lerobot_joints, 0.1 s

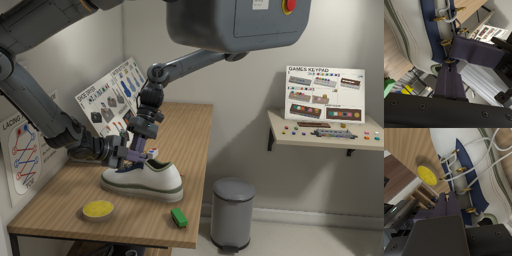R joints 48 20 -87 77 -53 -1 133, 359 40 129, -25 53 -81, -5 -84 -54, 5. L joints 56 40 -124 89 5 29 -28, 315 47 142, -11 -89 -43, 34 -44 83, 2. Torso joints 645. Base. Camera -542 642 648, 68 -64 -36, -68 -73 3
{"right_j1.pos": 48.4, "right_j2.pos": 20.3, "right_j3.pos": -87.1, "right_j4.pos": 77.5, "right_j5.pos": -53.0, "right_j6.pos": -1.1, "right_j7.pos": 133.4, "right_grip.pos": 5, "left_j1.pos": 56.0, "left_j2.pos": 39.6, "left_j3.pos": -123.7, "left_j4.pos": 88.7, "left_j5.pos": 5.4, "left_j6.pos": 28.5, "left_j7.pos": -28.4, "left_grip.pos": 2, "t1.pos": 644.9, "forward.pos": 0.0, "left.pos": 0.0, "turn_left.pos": 0.0}

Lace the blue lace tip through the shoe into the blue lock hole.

{"right_j1.pos": 48.3, "right_j2.pos": 20.3, "right_j3.pos": -87.1, "right_j4.pos": 77.5, "right_j5.pos": -53.0, "right_j6.pos": -1.1, "right_j7.pos": 133.4, "right_grip.pos": 21, "left_j1.pos": 56.0, "left_j2.pos": 39.6, "left_j3.pos": -123.7, "left_j4.pos": 88.7, "left_j5.pos": 5.4, "left_j6.pos": 28.6, "left_j7.pos": -28.5, "left_grip.pos": 2, "t1.pos": 644.9, "forward.pos": -0.1, "left.pos": -0.2, "turn_left.pos": 0.0}
